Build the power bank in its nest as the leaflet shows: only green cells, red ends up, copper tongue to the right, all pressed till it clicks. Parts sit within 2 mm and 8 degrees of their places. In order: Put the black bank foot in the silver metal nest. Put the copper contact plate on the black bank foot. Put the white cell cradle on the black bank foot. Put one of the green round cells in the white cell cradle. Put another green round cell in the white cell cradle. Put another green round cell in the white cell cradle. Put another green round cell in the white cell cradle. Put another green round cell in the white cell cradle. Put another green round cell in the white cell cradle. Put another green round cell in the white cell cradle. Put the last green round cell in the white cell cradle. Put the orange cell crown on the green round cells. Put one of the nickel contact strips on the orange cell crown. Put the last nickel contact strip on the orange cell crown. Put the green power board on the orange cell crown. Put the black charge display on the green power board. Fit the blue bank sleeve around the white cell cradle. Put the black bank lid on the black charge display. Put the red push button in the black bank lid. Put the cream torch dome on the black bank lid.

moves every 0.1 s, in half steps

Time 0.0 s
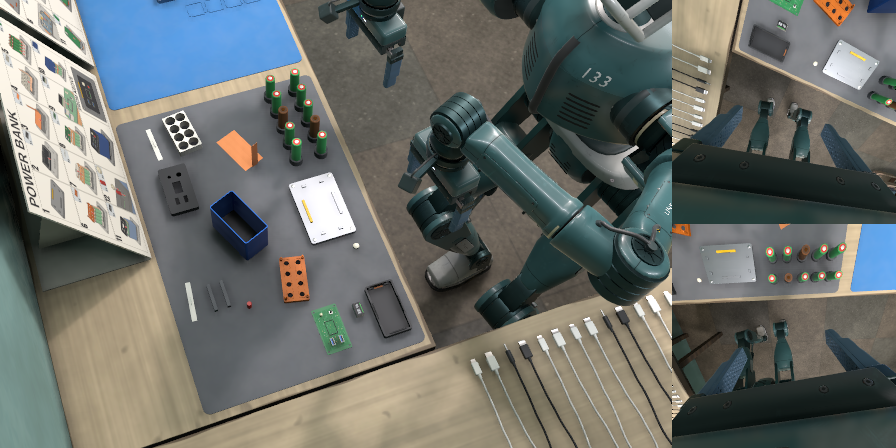C561 R529802495500600499448500586110e526760569 L554806429500600500449500586110e609762380

hold
R500494500 L500494500
R500480500e500482500 L500480500e500482500
R500464500e500464500 L500464500e500464500
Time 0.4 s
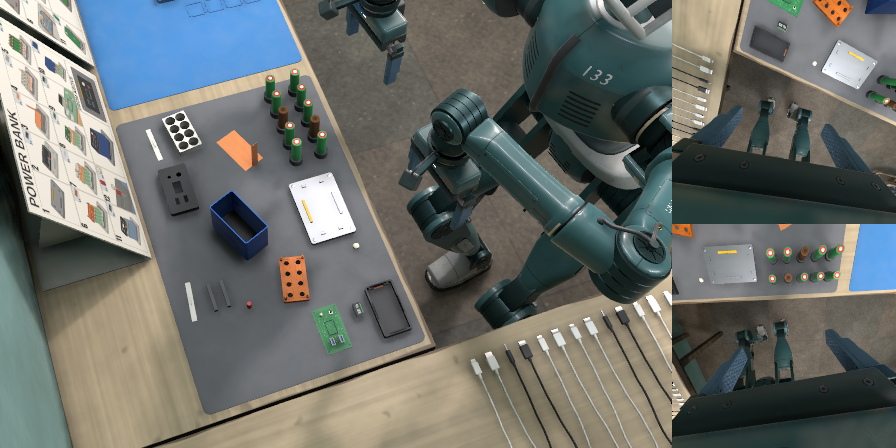C561 R529798495500600499448500586110e526758569 L553802429500600500449500586110e609760380

R500456500e500456500 L500456500e500456500
R500458500e500458500 L500456500e500456500
R500464500e500462500 L500464500e500462500
R500478500e500474500 L500480500e500474500
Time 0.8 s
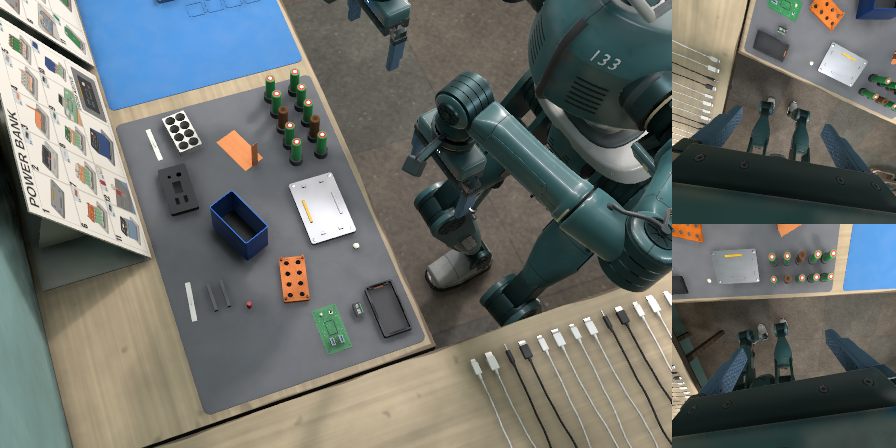C561 R529790495499600499448500586110e526749569 L554793430500600500449500586110e609751380

R500494500 L500494500
hold
hold
hold
hold
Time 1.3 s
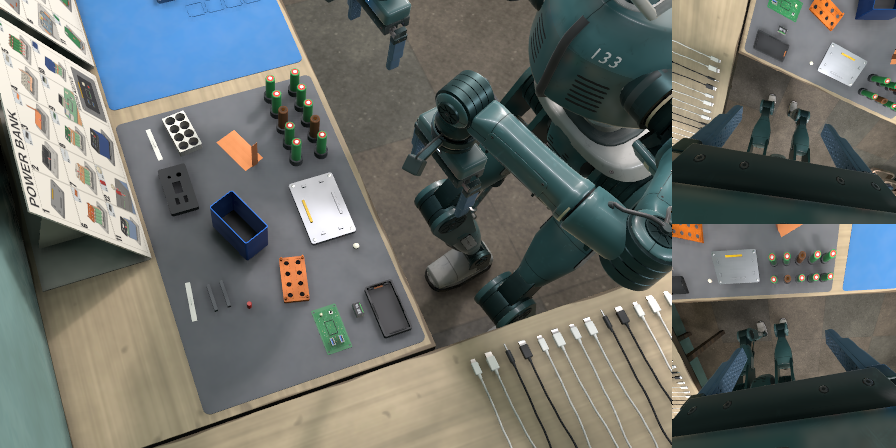C561 R529790495500600499448500586110e526748569 L554793430500600500449500586110e609750380

B504500498
B514498492
B528496484
B541494477
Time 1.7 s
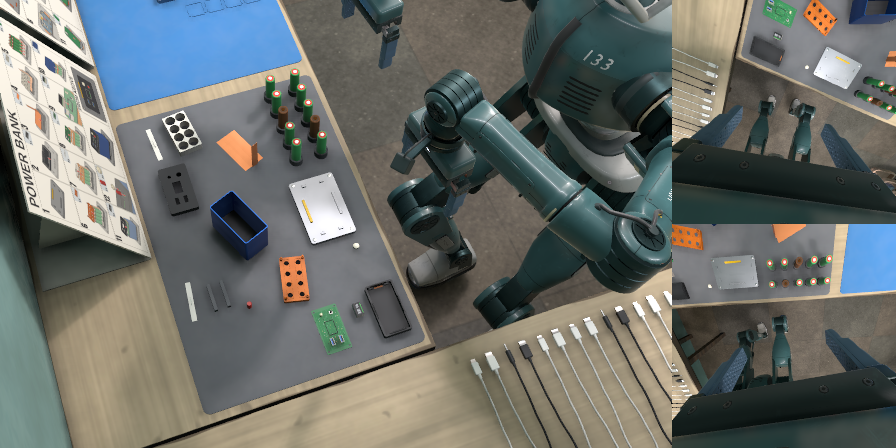C561 R524789495499600499450500587110e522748569 L547793429500600500451500587110e601750378

B551493472
B557492469
B558492468
B554492470
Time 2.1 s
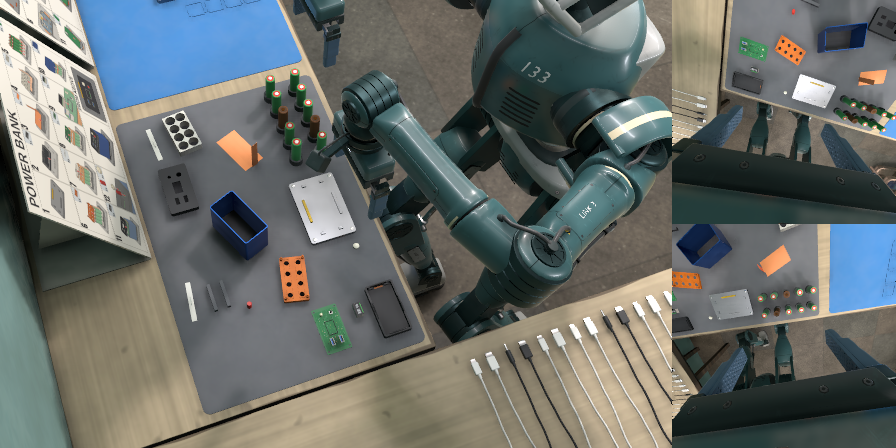C561 R501790496499600499459500591110e507748570 L518793428500600500459500591110e568750372

B546493474
B535495480
B522497487
B508499495
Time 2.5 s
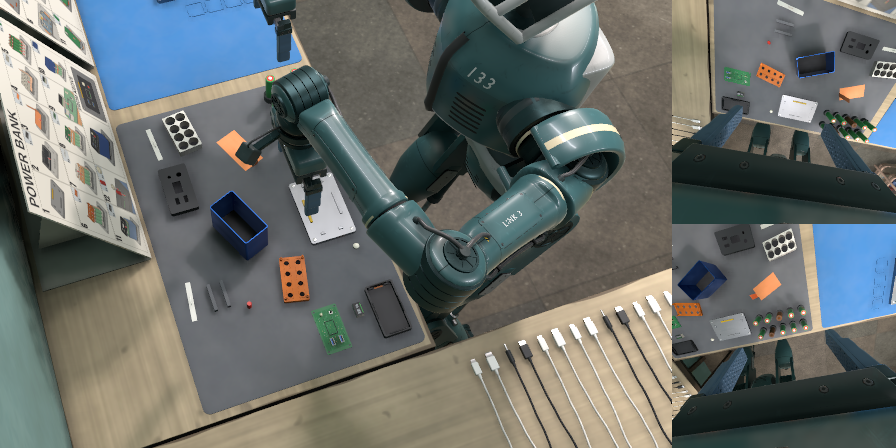C561 R486790498500600499464500593110e497748572 L498794429501600500465500594110e545750370

hold
hold
hold
hold
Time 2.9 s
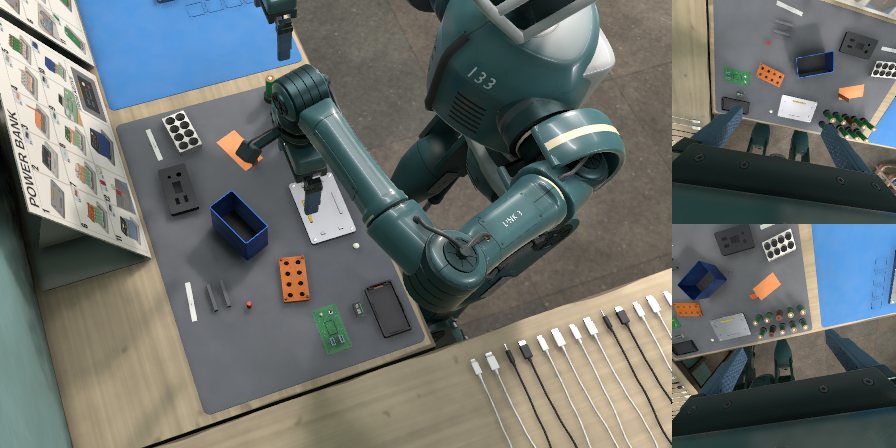C561 R487790498499600499464500593110e497748572 L499793430500600500465500594110e545750370

hold
hold
R496508498500514500460 L512514493500488500460
R492518498500532500460 L525534481500472500460
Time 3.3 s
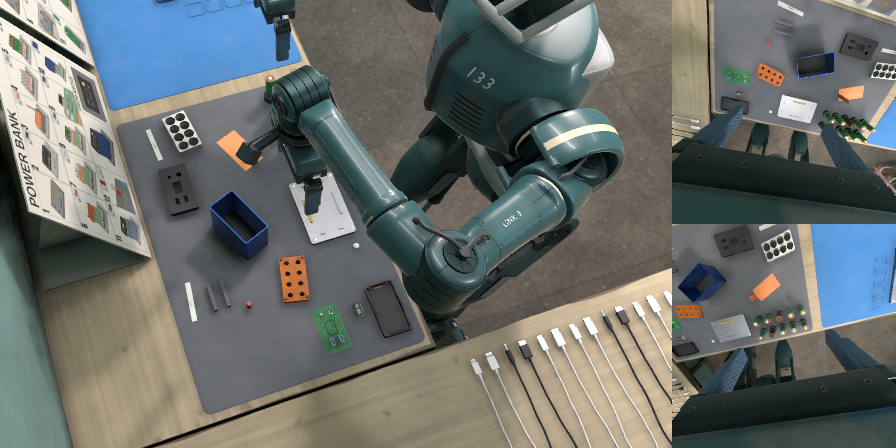C561 R486790498499600499468500595106e497748572 L500794429500600500462500592105e545750369

R487528494500552500460 L542556467500454500460
R484538492502570501460 L558574457500438500500
R481544493502580501460e495502493 L565582453500430500500
R481544493500580500460e496500494 L567584453500428500500
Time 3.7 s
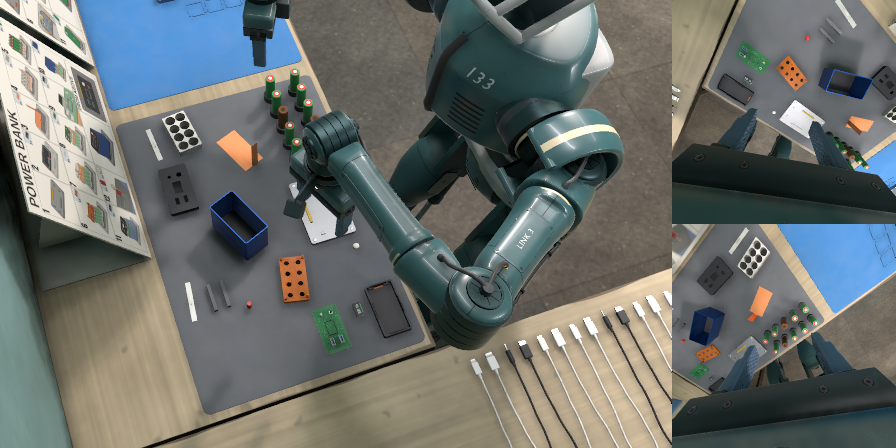C561 R483798497499600500517500598070e496749570 L511809420500600500426500568070e556756359

R481544493500582500460e495500493 L567584453500428500500
R481544493500584500460 L567584453500428500500
R478544494499584502500 L568586451500428500500
R478544494501582503500 L567584453500428500500e580538468
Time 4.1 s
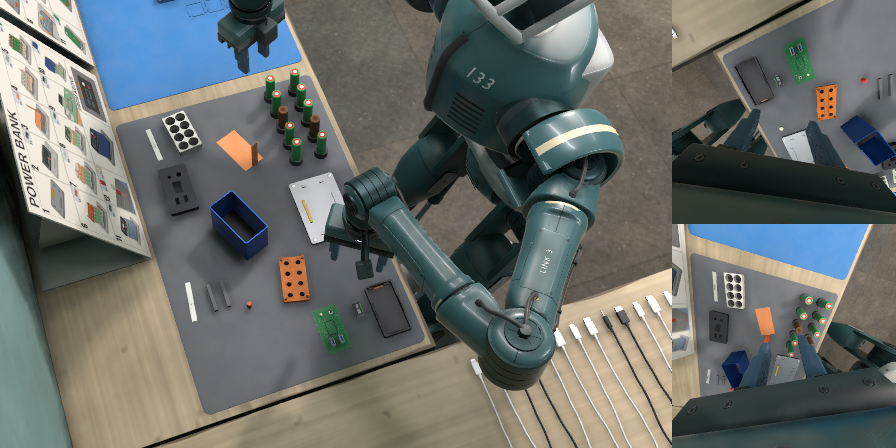C561 R478808495500600500572500569034e494750569 L526829409500600500402500519065e571765349

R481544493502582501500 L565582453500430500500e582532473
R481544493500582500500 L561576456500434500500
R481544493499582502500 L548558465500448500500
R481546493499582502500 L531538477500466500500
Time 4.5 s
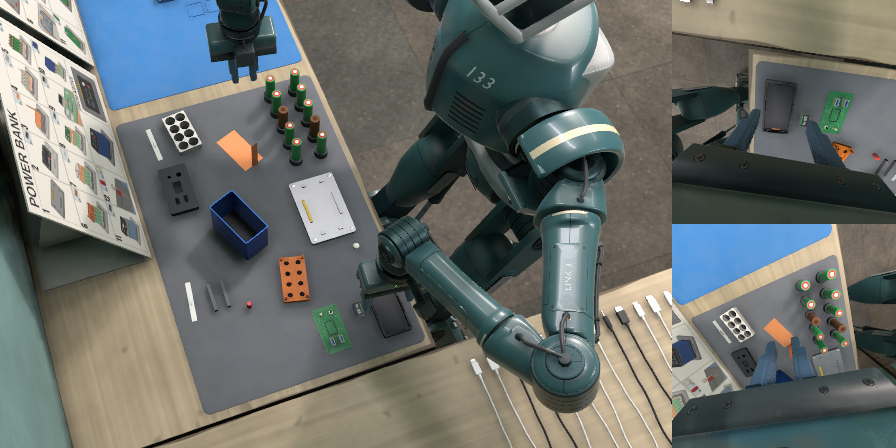C561 R474818493500600500599500513021e491752566 L539845400500600500404500471065e588773345

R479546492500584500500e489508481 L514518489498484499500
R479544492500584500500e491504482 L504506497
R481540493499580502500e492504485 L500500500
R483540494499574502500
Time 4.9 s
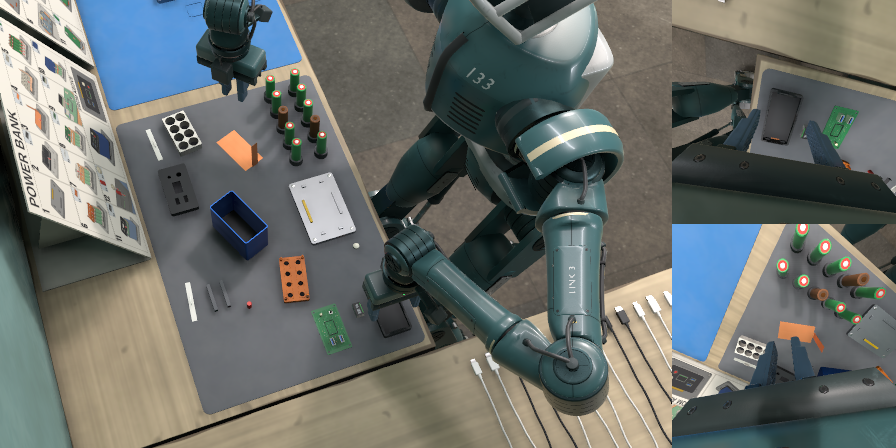C561 R469828492500600500588500452021e489754562 L541847399500600500407500464065e590774345

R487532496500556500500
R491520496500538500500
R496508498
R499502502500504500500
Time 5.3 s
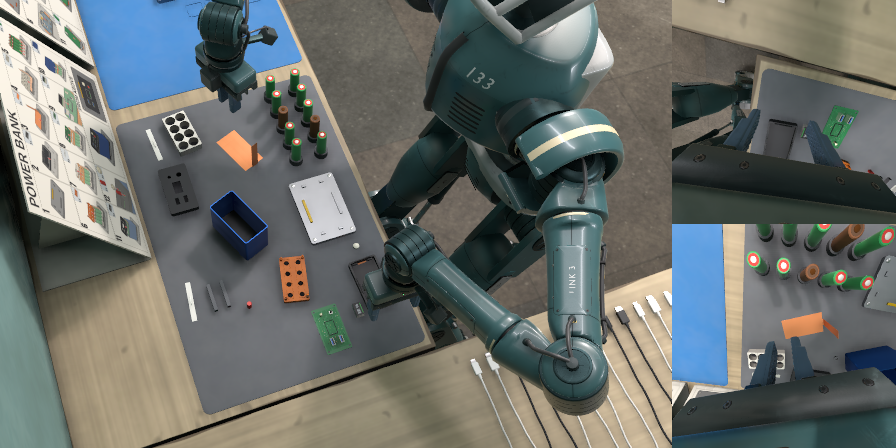C561 R467833491501600500569499428021e488755560 L541847399500600499407500464065e590774345

hold
R500500500
L499500502
L492494516
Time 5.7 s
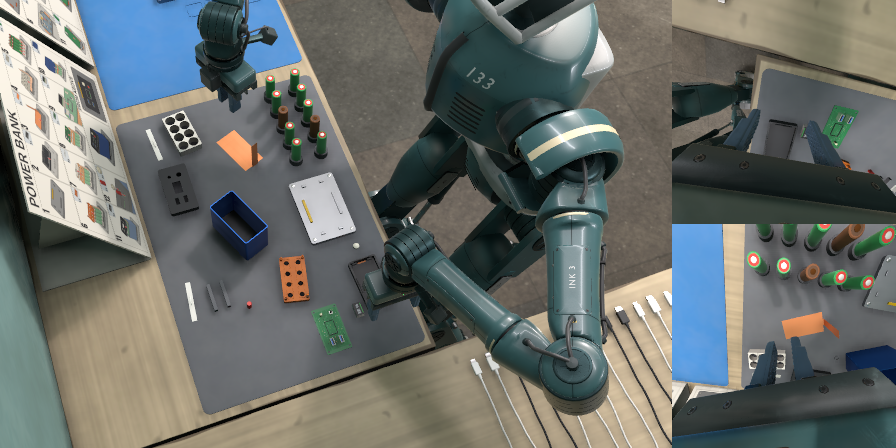C561 R467833491501600500569499427021e488755560 L541847399500600499407500464065e590774345

L481490535502498501500
L471492555
L467500564501498498500
L471506555501498498500e421500522
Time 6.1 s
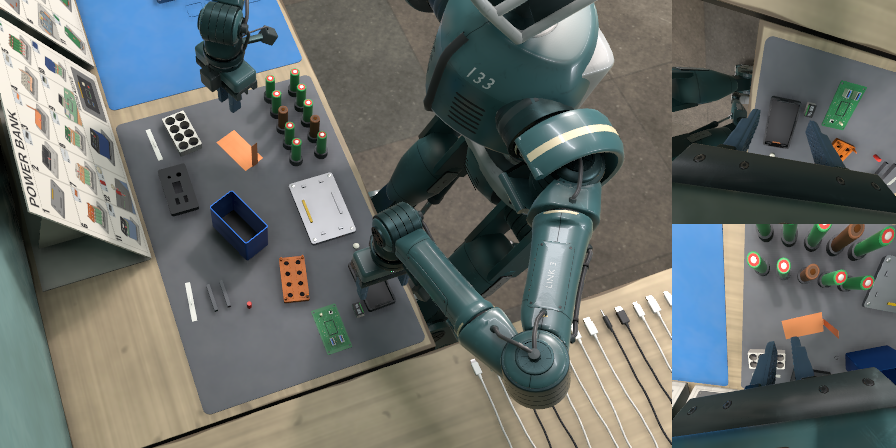C561 R467833491501600500569499428021e488755560 L535846410500600500407500463065e575774348

L480510541e444502520
L490506522e470500512
L497502507
hold
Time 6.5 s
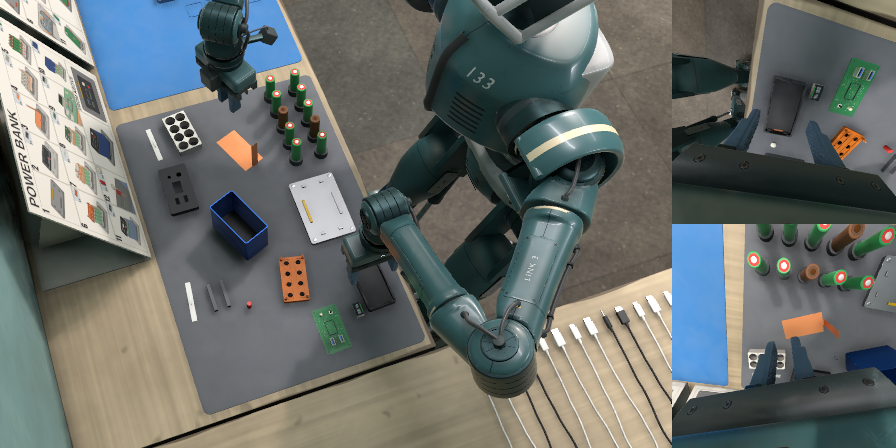C561 R467833491501600500569499428021e488755560 L532847415501600500407501463065e567774351

hold
hold
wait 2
L501518498500498500500
L504538497
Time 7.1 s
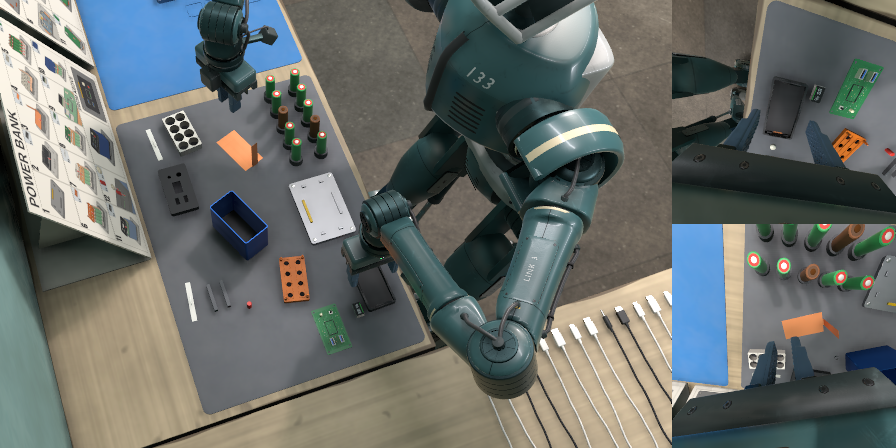C561 R467833491501600500569499428021e488755560 L532850415500600500408501462065e567775351

L503542499
L503536499
L500522500499500502500
L500508500
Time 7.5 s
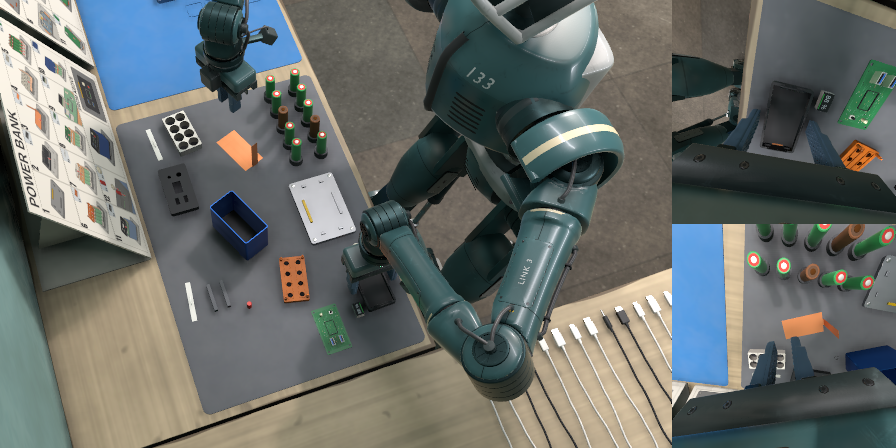C561 R467833491501600500569499428021e488755560 L533856415500600500408500462065e567779351

hold
hold
L501500498500500500477
hold
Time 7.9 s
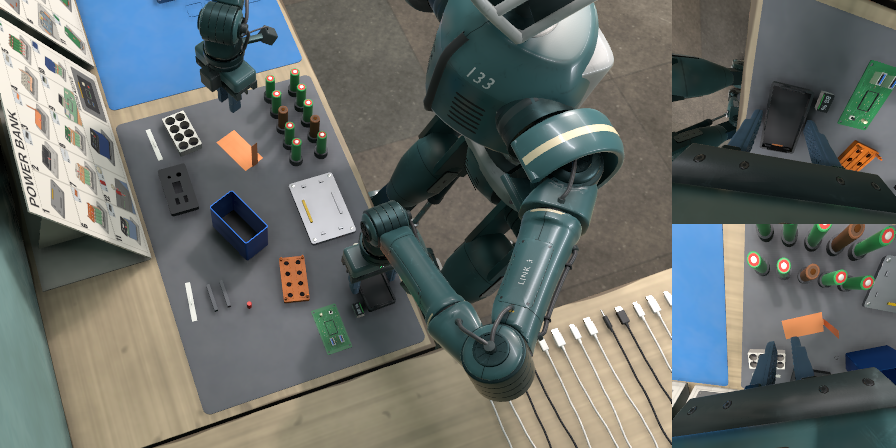C561 R467833491501600500569499428021e488755560 L533856415500600500408500462054e567779351

hold
hold
hold
hold
L499488502
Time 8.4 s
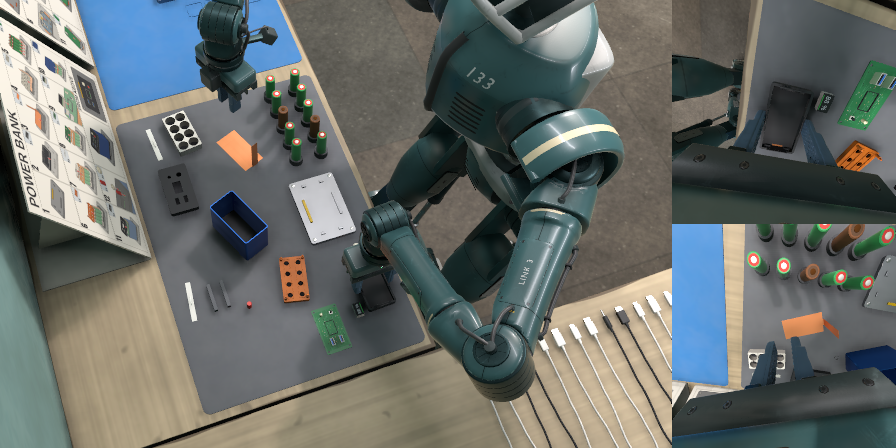C561 R467833491501600500569499428021e488755560 L533856415500600500408500462051e567779351

L498466504
L495452520
L489452546
L483462567
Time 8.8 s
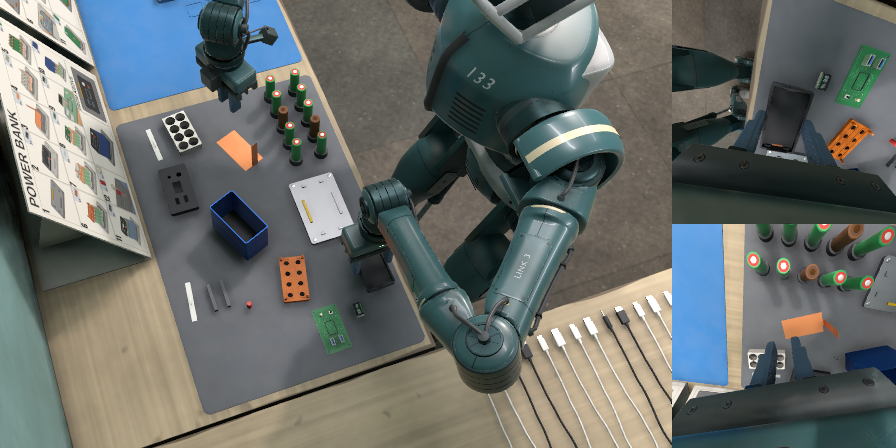C561 R467833491501600500569499428021e488755560 L531846422500600500408500462051e562775353

L480476575500502500500e419488548
L478488583e414492559
L476496595
L475506599502502501500
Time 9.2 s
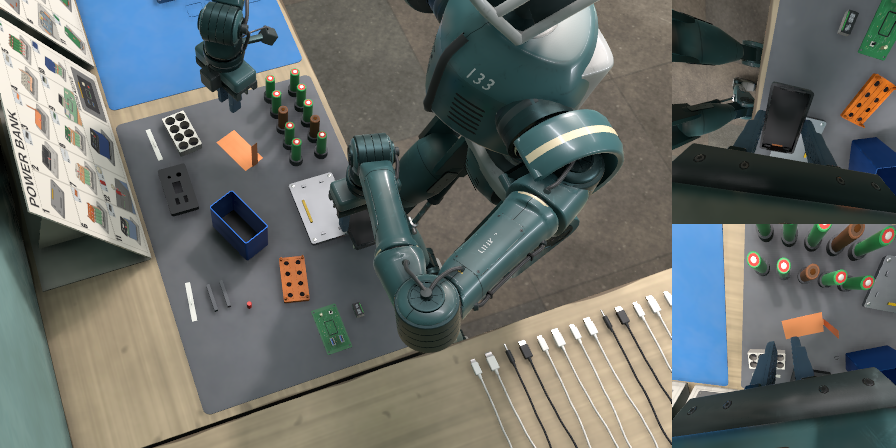C561 R467833491501600500569499428021e488756560 L526844441500600499407500463051e543774366

L476516591
L482522574
L488522548500502500500
L492516525
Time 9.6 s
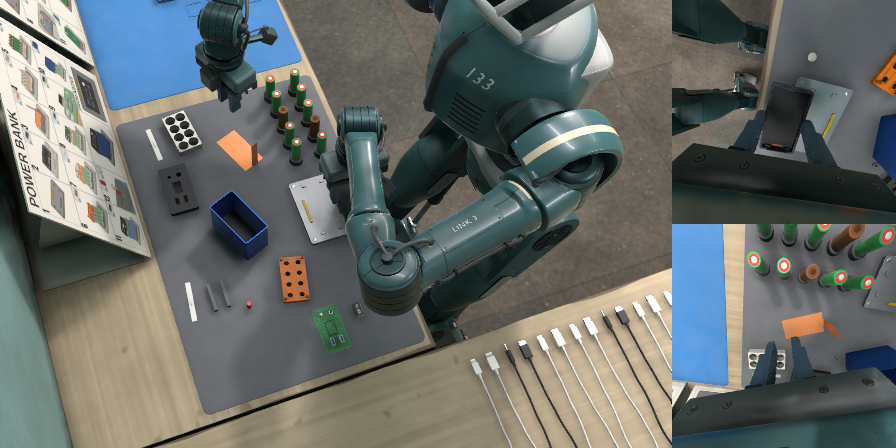C561 R467833491501600500569499428021e488756560 L523848455500600500407500464051e531779381

L498508508
hold
hold
hold
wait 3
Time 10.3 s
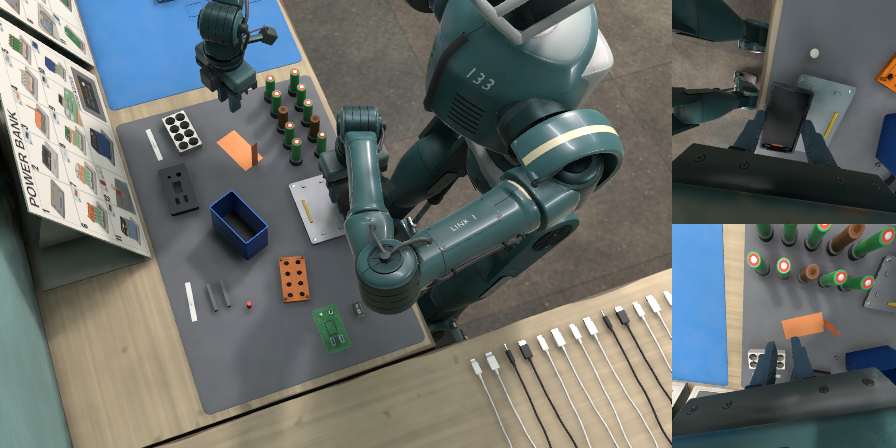C561 R467833491501600500569499428021e488756560 L523849456500600500407500464051e531780382

L481504493
L463508489
L452510484
L451512483
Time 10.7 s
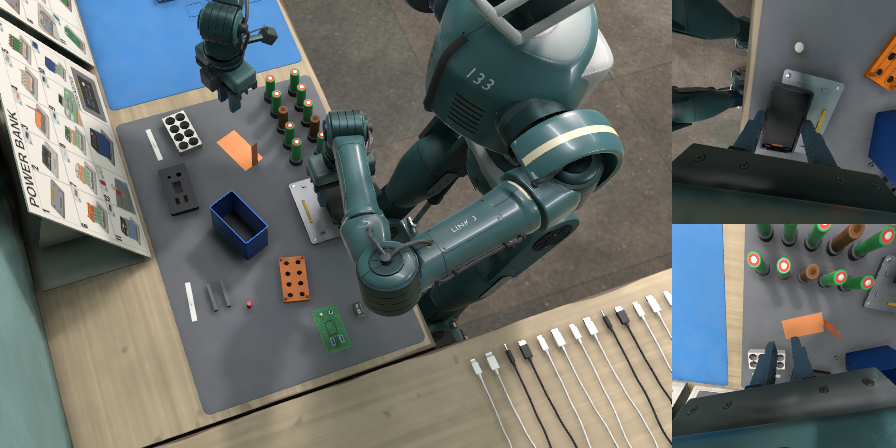C561 R467833491501600500569499428021e488756560 L516850454500600500407500464051e531780381

L464514487
L481514493
L493516497
L498516499
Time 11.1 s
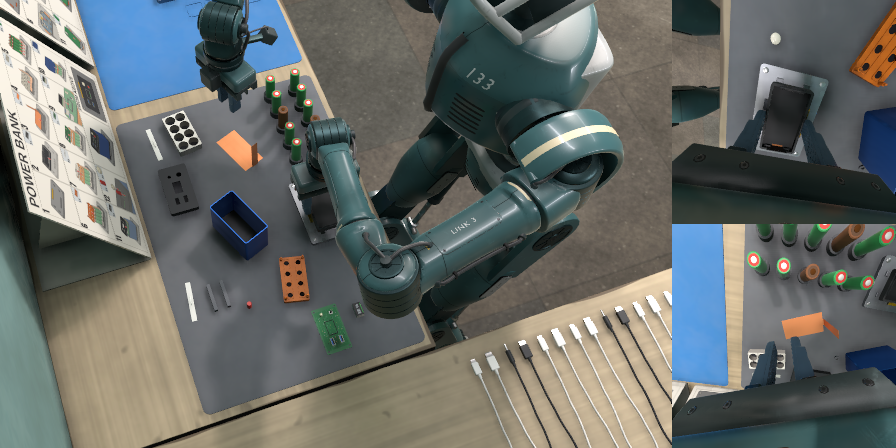C561 R467833491501600500569499428021e488756560 L511854452500600500407500464051e532782381

L500512500
hold
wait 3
L500500500
hold
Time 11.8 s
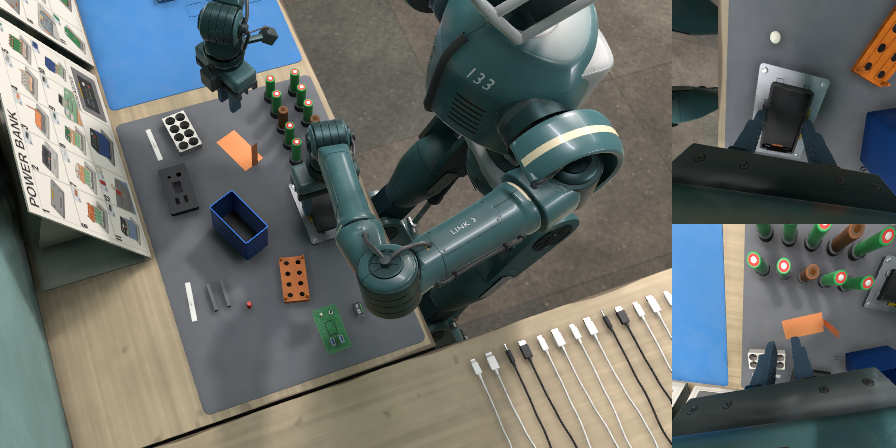C561 R467833491501600500569499428021e488756560 L511854452500600500407500464051e532782381

hold
hold
L500500500500500500511
hold
hold
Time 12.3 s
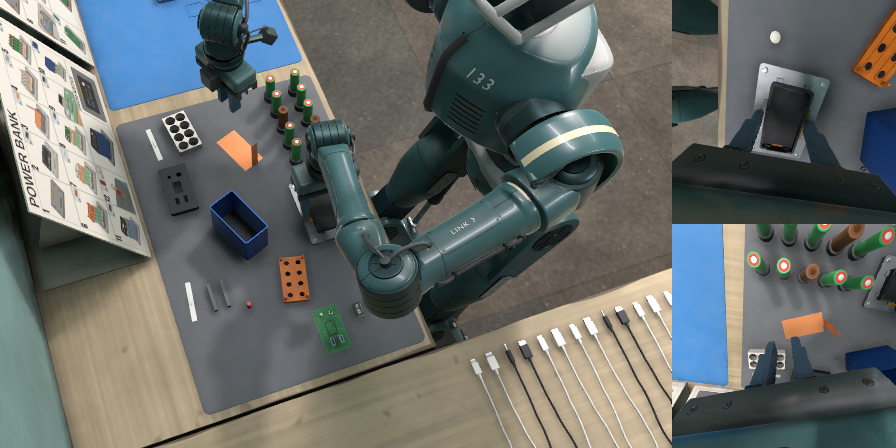C561 R467833491501600500569499428021e488756560 L511854452500600500407500464061e532782381

hold
L500494500
L501476498
L502460487500502500500
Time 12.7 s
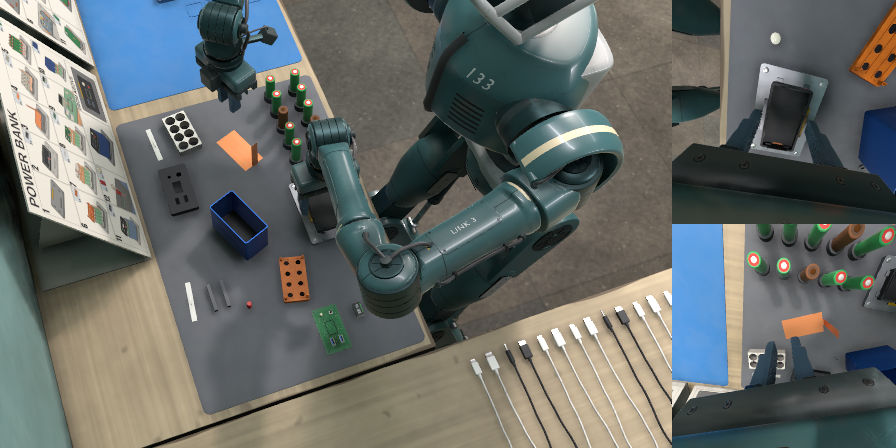C561 R467833491501600500569499428021e488756560 L511852452500600500407500464062e532781381

L499456462500504500500
R503500493 L497460432500506500500
R515500478 L495464404500508500500
R530500457 L496466385501508498500
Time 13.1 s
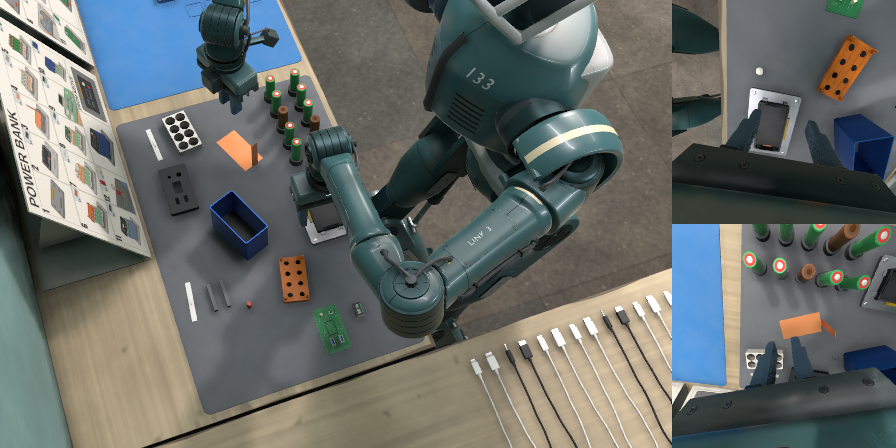C561 R468833489501600500569499427021e487755558 L510843438500600500405500469062e540775369

R544498432500502500500 L496470378501510498500
R546498427 L496470378500510500500
R538500440 L495468378498510499500
R525500463499500502500 L496470380498510499500
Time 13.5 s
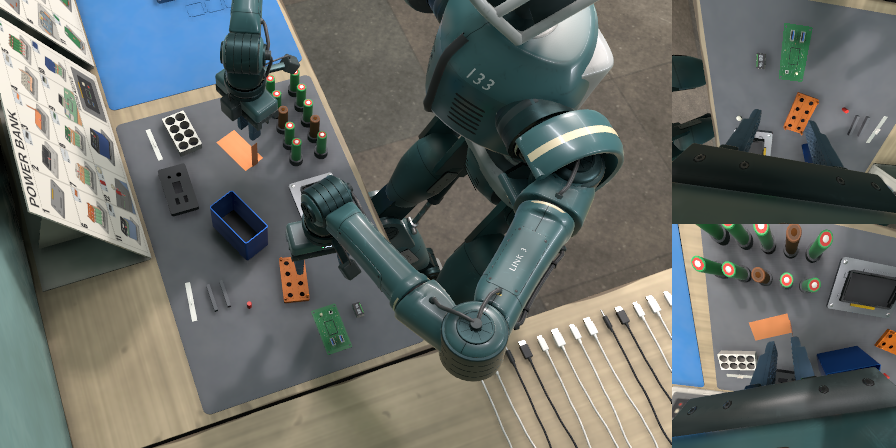C561 R477832475501600500568500427021e484754546 L509836411500600501403500476062e559771355

L496470380498510499500e571484468
R502500496e500494496 L496470378498510499500e569484476
L495470382500510500500
L496474394500510500500
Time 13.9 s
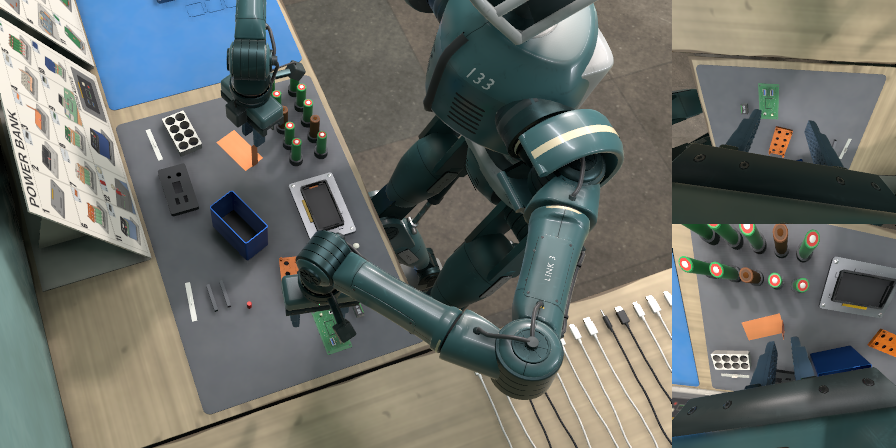C561 R479832473500600500568500427021e483753544 L508829384500600501401500483062e575769348

L496482420498508499500
L498488453
L499494479
hold
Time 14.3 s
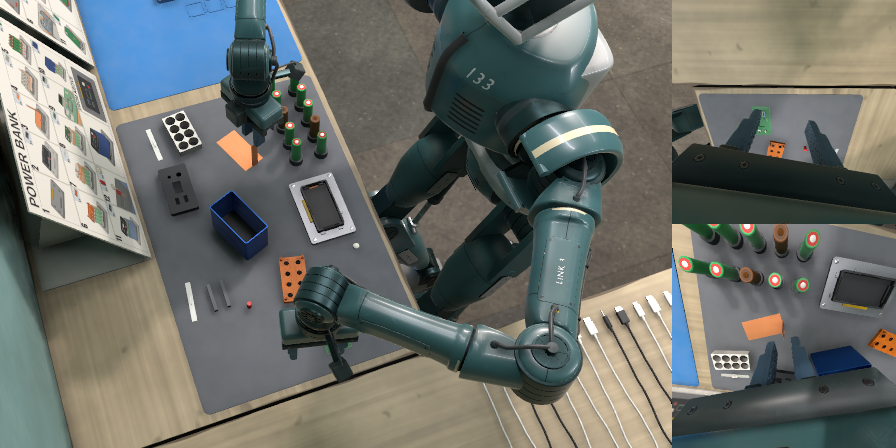C561 R479832473500600500568500427021e483753544 L507826372500600501401500487062e579769347

hold
hold
R499516502
R501530503501498498500
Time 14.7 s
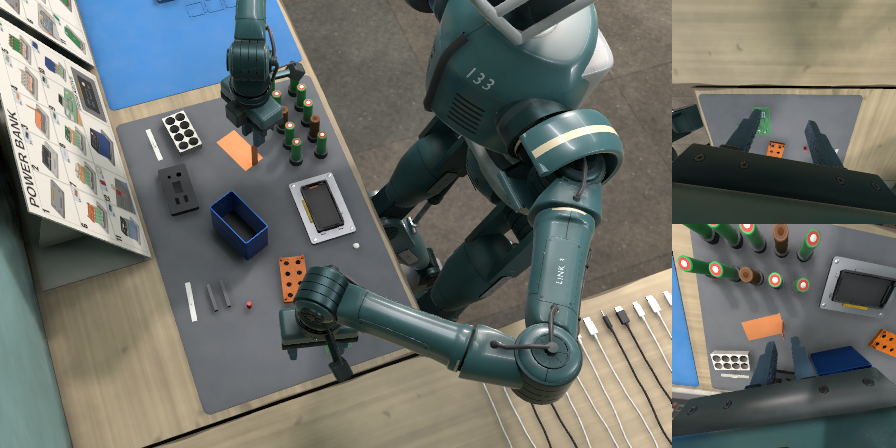C561 R479834473500600500568500427021e483754544 L507826372500600500401500487062e579769347

R502536501
R500536500
R500536500
R500530500
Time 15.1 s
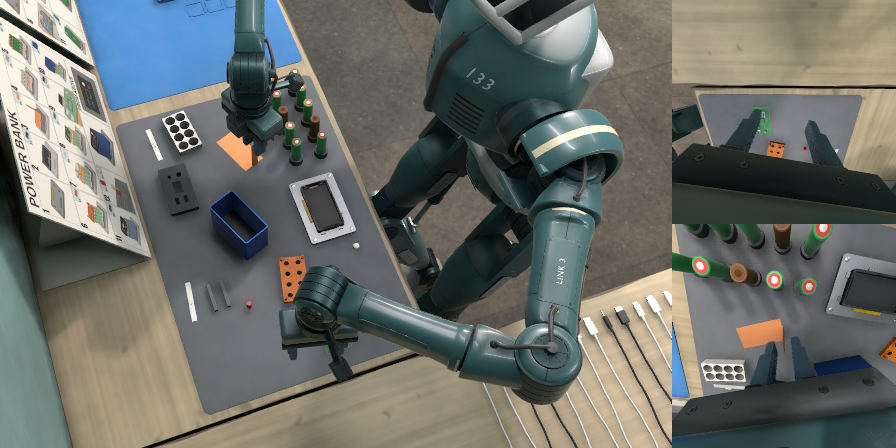C561 R479842473501600500569500427021e482758542 L507826372500600500401500487062e579769347

R500516500
R500506500
hold
hold
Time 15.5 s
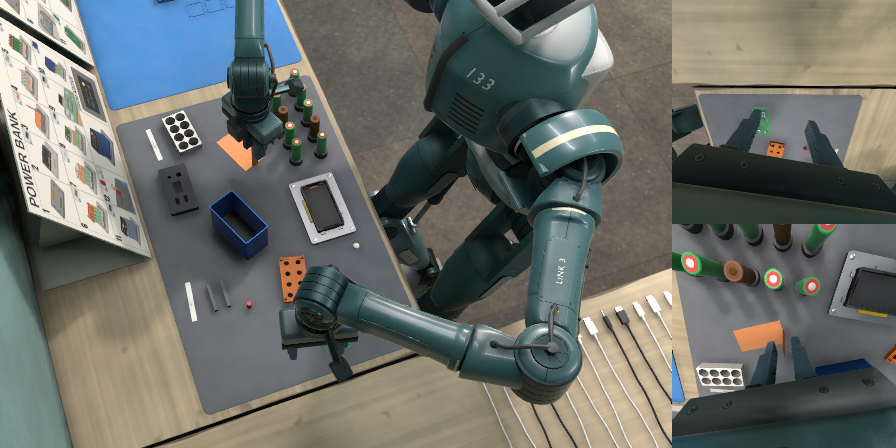C561 R479844473501600500569500427021e482759542 L507826372500600500401500487062e579769347

R500500500500500500479
hold
hold
hold
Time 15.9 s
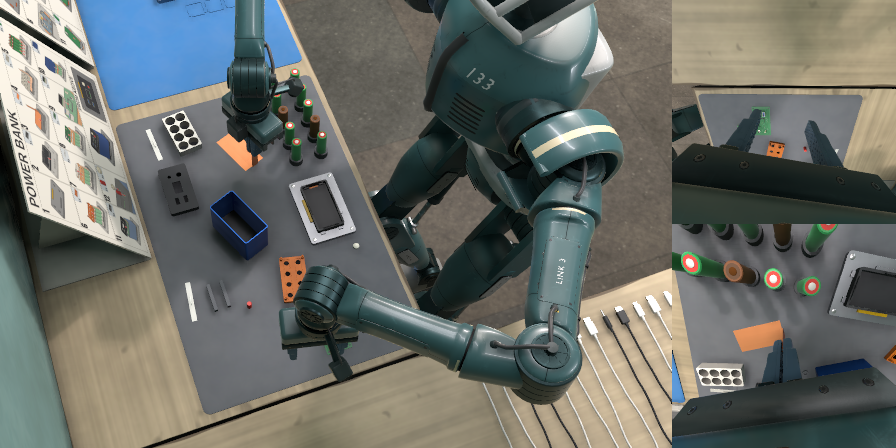C561 R479844473501600500569500427000e482759542 L507826372500600500401500487062e579769347

R500496500
R500476500
R500452500
R500424500e512460512
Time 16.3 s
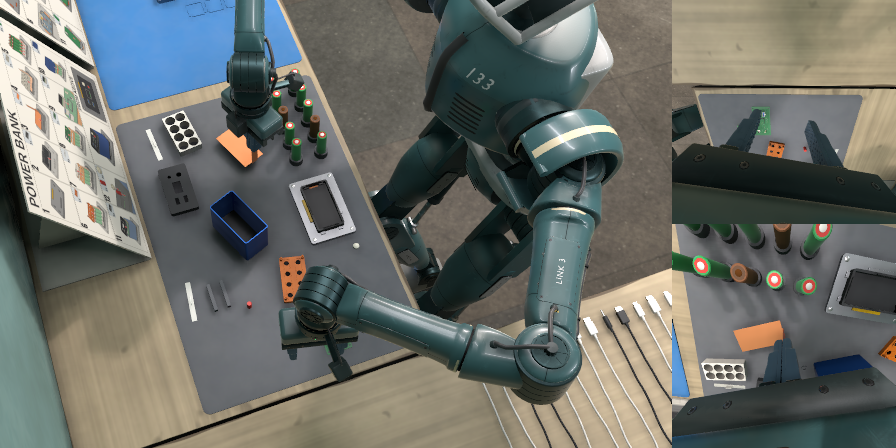C561 R479839473501600500569500427000e482757543 L507826372500600500401500487062e579769347

R500410500500496500500e515452514
R502424496500486500500
R505454494500472500500
R510480489500450500500
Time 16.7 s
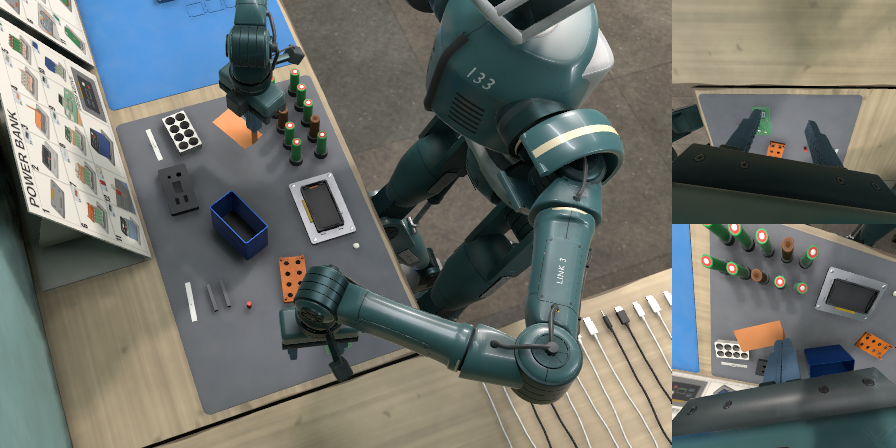C561 R479823473500600500577500436000e485749545 L507826372500600500401500487062e579768347

R514496485500430500500
R515500483500418500500
R517500484500414500500
R518502482501412498500e495506482
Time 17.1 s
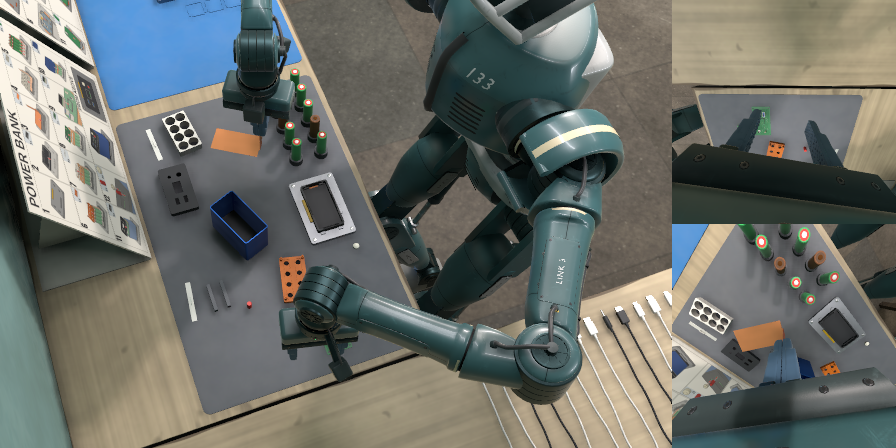C561 R483823469500600500599500490000e484751543 L507826372500600500401500487062e579768347

R518500482500412500500e496504485
R518500482498412499500e496506485
R517500484498412499500
R517500484500414500500
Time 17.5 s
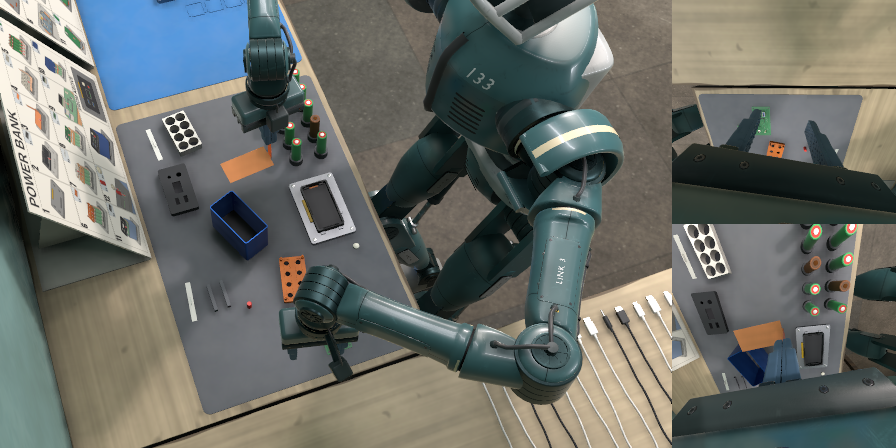C561 R487823465500600500584500554000e483753539 L507826372500600500401500487062e579769347

R517500484500414500500
R518500482501412498500
R518500482500412500500
R518500482498412499500e498504481
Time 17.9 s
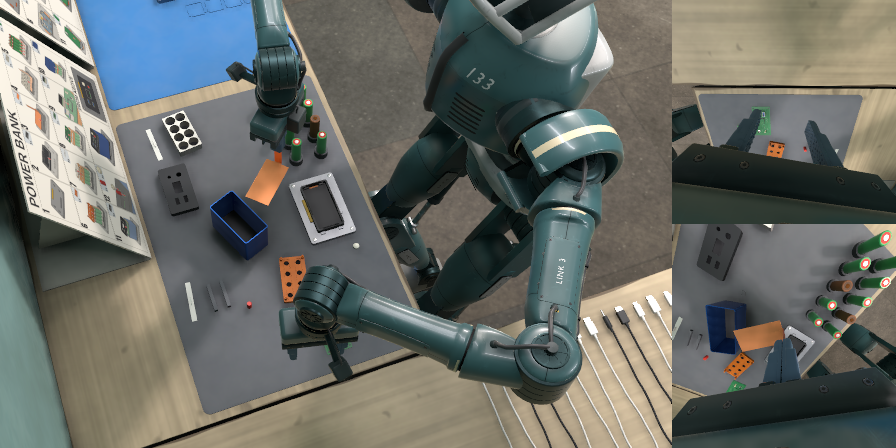C561 R491823462500600500532500595000e482755535 L507826372500600500401500487062e579769347

R517500484498414499500
R514502485500424500500
R512510488500436500500
R508530493500458500500
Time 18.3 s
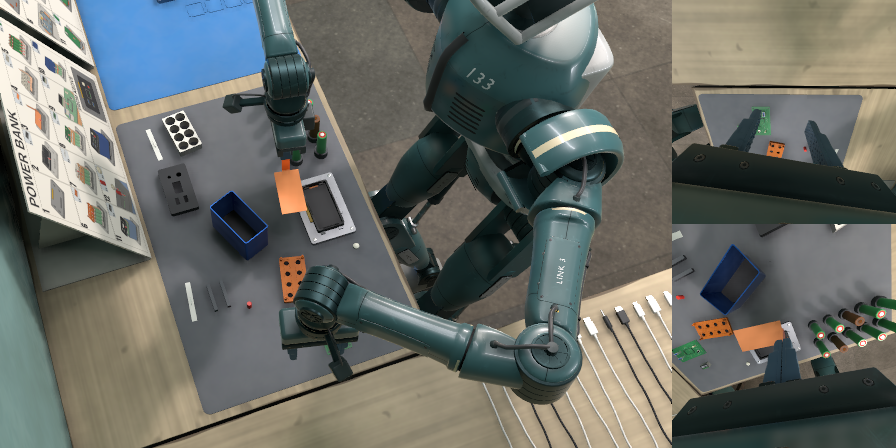C561 R494824458500600500474500597000e481757532 L507826372500600500401500487062e579768347

R504550495500480500500
R503556499500492500500
R500548500
R500528500
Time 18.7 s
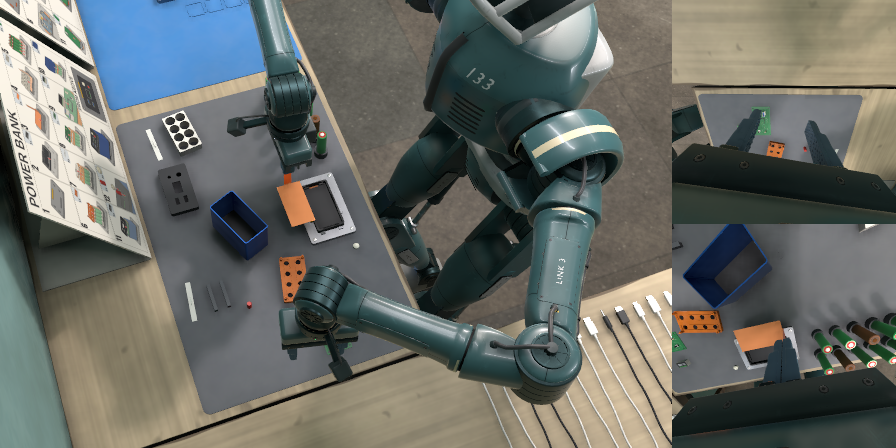C561 R494835458500600500465500594000e480763529 L507826372500600500401500487062e579768347

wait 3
R500500500
hold
hold
R513502504499500502500
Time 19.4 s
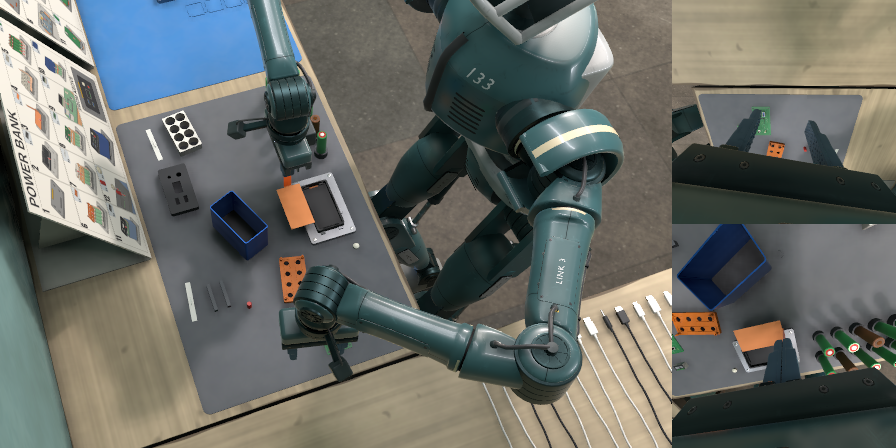C561 R494836458500600500465500594000e480764529 L507826372500600500401500487062e579768347

R530504508497500505500
R540506510497498507500e502490496
R543506512497498507500e502486496
R541506511497500507500
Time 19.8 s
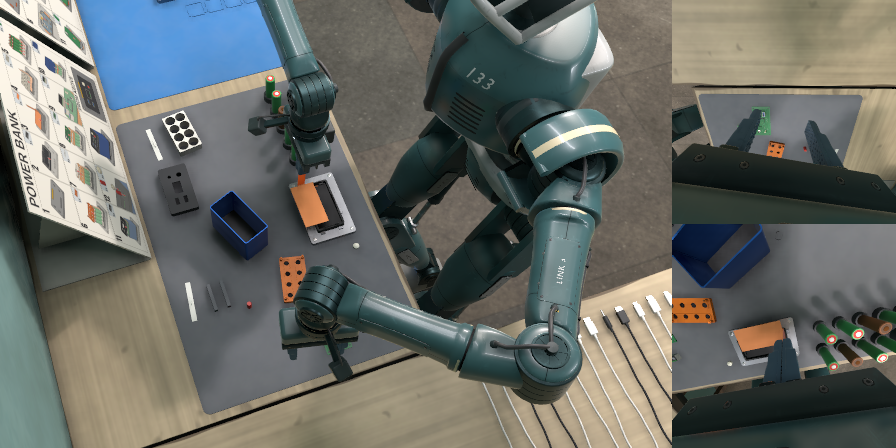C561 R502837460495600498464500593000e480762529 L507826372500600500401500487062e579768347

R536506508497500507500
R522506506498500508500
R509508504497500510500
R504508502
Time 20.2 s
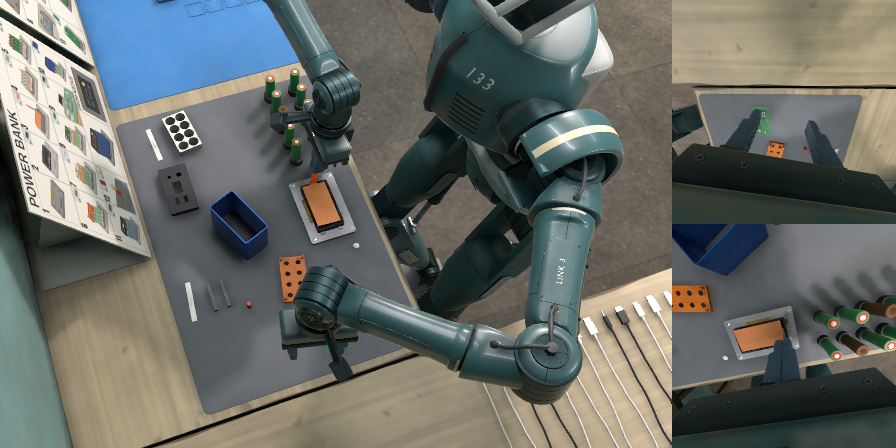C561 R507839461488599496464500593000e480762527 L507826372500600500401500487062e579769347

R502506501
R502504501
R504502502
R500502500503500495500
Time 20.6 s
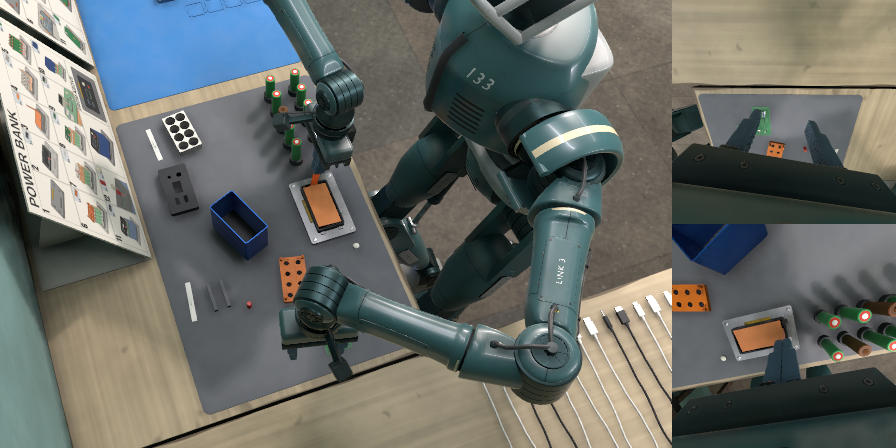C561 R508840462487599495464500593000e480762527 L507826372500600500401500487062e579769347

R496502498504500487500
R493502497506500483500
R492504498506500483500
R494506499
